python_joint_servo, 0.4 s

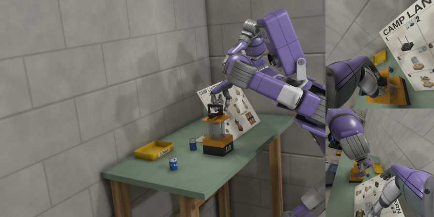R joints 145 78 -40 118 -63 115 -147, 302 -300 351, 0 0 -100, 94 34 0, 96, tips 15 -12 123, 21 106 124, 4 106 125, -13 107 122. L joints 152 -6 -87 98 82 -97 89, 414 -151 197, 3 18 -98, -99 17 0, 17, tips 15 -24 124, 16 -68 125, 7 -45 63, -11 -43 55. Torso joints 324. Base. Camera 593 1596 643, 5 -97 -23, -99 -3 -11
right.servo_j([2.533, 1.360, -0.691, 2.062, -1.107, 2.008, -2.569])
right.gripper.move(0.096)
right.move_thumb(0.015, -0.012, 0.123)
right.move_index(0.021, 0.106, 0.124)
right.move_middle(0.004, 0.106, 0.125)
right.move_ring(-0.013, 0.107, 0.122)
left.servo_j([2.654, -0.098, -1.517, 1.716, 1.433, -1.698, 1.560])
left.gripper.move(0.017)
left.move_thumb(0.015, -0.024, 0.124)
left.move_index(0.016, -0.068, 0.125)
left.move_middle(0.007, -0.045, 0.063)
left.move_ring(-0.011, -0.043, 0.055)
torso.move(0.324)
base.move(0.000, 0.000, 0.000)

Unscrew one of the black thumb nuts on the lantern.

left.servo_j([2.507, 0.140, -1.424, 1.886, 1.391, -1.307, 0.808])
left.gripper.move(0.018)
left.move_thumb(0.015, -0.023, 0.124)
left.move_index(0.016, -0.070, 0.125)
left.move_middle(0.006, -0.044, 0.073)
left.move_ring(-0.010, -0.041, 0.065)
